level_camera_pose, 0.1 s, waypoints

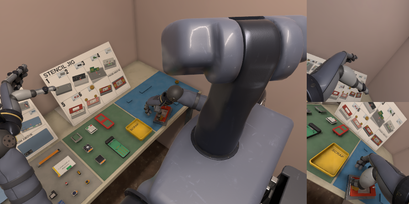R -1 777 696, -1 100 0, -79 -1 61, 38, tips 19 19 124, 23 72 125, 6 71 125, -10 41 66, -21 39 59. L -354 383 492, 49 9 87, 82 29 -49, 96, tips 15 12 123, 21 -106 124, 4 -106 125, -13 -107 122, -28 -104 102. Base. Camera 824, 0 70 71, 100 0 0
R500694424499600500421499561038t500500500i500500500m500500500r500500500l500500500 L411596373549509587582529451096t500500500i500500500m500500500r500500500l500500500 B500500500

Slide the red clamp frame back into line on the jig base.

R500695425500600500420500560023t497512498i500494500m500494499r500500497l500500498
